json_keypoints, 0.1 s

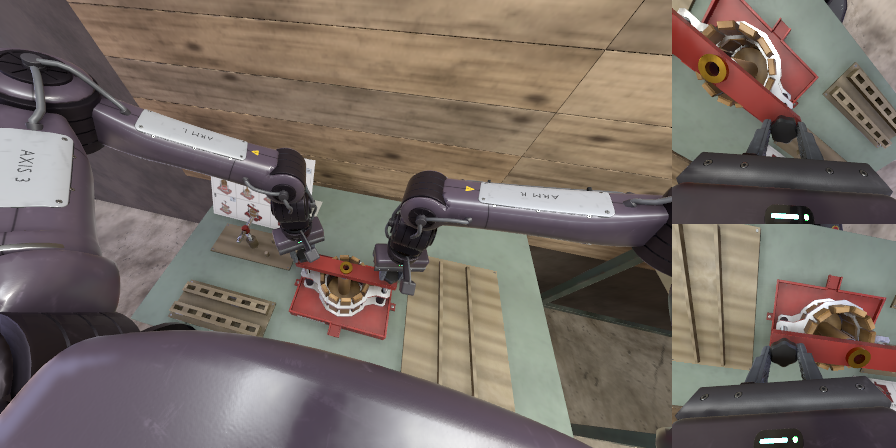R 401 -52 226, 0 0 -100, -24 97 0, 36. L 398 183 226, 0 0 -100, -60 80 0, 36. Base. Camera 126 20 799, 56 15 -82, 26 -97 0
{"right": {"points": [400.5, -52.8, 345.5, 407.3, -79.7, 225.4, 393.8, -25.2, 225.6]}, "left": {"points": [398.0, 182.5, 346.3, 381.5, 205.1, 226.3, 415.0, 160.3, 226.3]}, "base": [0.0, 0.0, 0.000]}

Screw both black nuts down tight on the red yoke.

{"right": {"points": [401.1, -53.0, 345.2, 410.5, -84.5, 225.1, 391.5, -21.1, 225.2]}, "left": {"points": [397.7, 181.7, 345.8, 375.3, 209.2, 225.8, 420.4, 154.4, 225.8]}, "base": [0.1, 0.0, 0.000]}
